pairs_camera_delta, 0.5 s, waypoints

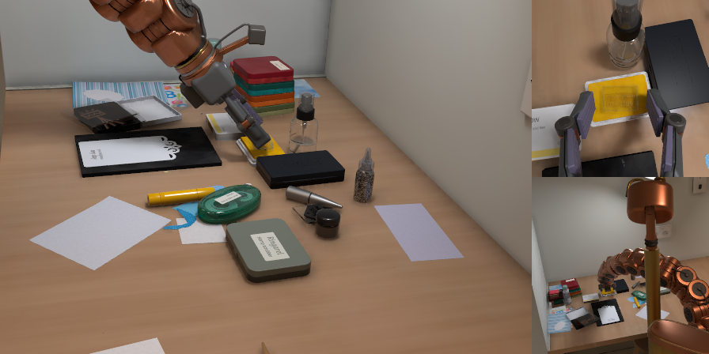R -15 -73 1132, 59 67 45, 17 45 -88, 58. Camera 1236, 5 -89 -45

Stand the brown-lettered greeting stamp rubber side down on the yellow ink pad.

position x=-41 y=-56 z=-39 rotation rx=+0.4 ry=+0.2 rz=+0.2 grip=+38
